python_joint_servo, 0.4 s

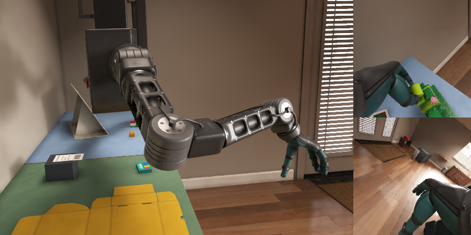R joints 0 65 -6 114 48 -61 28, 506 -406 926, 0 0 -100, 100 0 0, 96, tips 15 -12 123, 21 106 124, 4 106 125, -13 107 122. L joints -40 55 69 76 42 -69 24, 203 901 992, -1 2 -100, -33 -94 -2, 16, tips 15 -24 124, 15 -65 125, 7 -45 63, -10 -43 56. Torso joints 455. Base. Camera -86 -1243 1334, 24 94 -23, 97 -25 -3
right.servo_j([-0.005, 1.129, -0.108, 1.989, 0.836, -1.067, 0.485])
right.gripper.move(0.096)
right.move_thumb(0.015, -0.012, 0.123)
right.move_index(0.021, 0.106, 0.124)
right.move_middle(0.004, 0.106, 0.125)
right.move_ring(-0.013, 0.107, 0.122)
left.servo_j([-0.693, 0.957, 1.208, 1.326, 0.741, -1.209, 0.412])
left.gripper.move(0.016)
left.move_thumb(0.015, -0.024, 0.124)
left.move_index(0.015, -0.065, 0.125)
left.move_middle(0.007, -0.045, 0.063)
left.move_ring(-0.010, -0.043, 0.056)
torso.move(0.455)
base.move(0.000, 0.000, 0.000)

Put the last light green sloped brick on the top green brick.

right.servo_j([-0.004, 1.128, -0.109, 1.988, 0.835, -1.066, 0.485])
left.servo_j([-0.664, 0.963, 1.125, 1.317, 0.722, -1.173, 0.472])
left.gripper.move(0.001)
left.move_thumb(0.017, -0.039, 0.121)
left.move_index(0.017, -0.051, 0.121)
